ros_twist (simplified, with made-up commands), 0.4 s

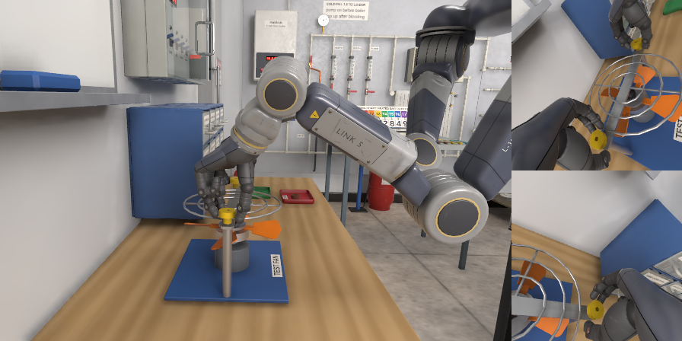R 573 -111 166, -1 0 -100, 92 -39 -1, 33, tips 14 23 124, 24 70 125, 7 71 125, -10 41 61, -22 40 56. L 571 122 165, 0 0 -100, -78 62 0, 33, tips 15 -22 124, 24 -70 125, 7 -71 125, -10 -40 62, -21 -39 56. Base. Camera 521 693 359, 1 -98 -21, -100 -1 2

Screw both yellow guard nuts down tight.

right_twist: {linear: {x: -0.004, y: -0.002, z: 0.001}, angular: {x: 0.00, y: -0.01, z: 2.19}}
right_gripper: {position: 0.033}
right_thumb: {thumb_x: 0.000, thumb_y: 0.000, thumb_z: 0.000}
right_index: {index_x: 0.000, index_y: 0.000, index_z: 0.000}
right_middle: {middle_x: 0.000, middle_y: 0.000, middle_z: 0.000}
right_ring: {ring_x: 0.000, ring_y: -0.001, ring_z: 0.006}
right_little: {little_x: 0.002, little_y: 0.000, little_z: 0.007}
left_twist: {linear: {x: 0.005, y: -0.003, z: 0.000}, angular: {x: 0.00, y: 0.00, z: 2.19}}
left_gripper: {position: 0.033}
left_thumb: {thumb_x: 0.000, thumb_y: 0.000, thumb_z: 0.000}
left_index: {index_x: 0.000, index_y: 0.000, index_z: 0.000}
left_middle: {middle_x: 0.000, middle_y: 0.000, middle_z: 0.000}
left_ring: {ring_x: 0.000, ring_y: 0.000, ring_z: 0.006}
left_little: {little_x: -0.001, little_y: 0.001, little_z: 0.003}
cmd_vel: {linear: {x: 0.000, y: 0.000}, angular: {z: 0.000}}
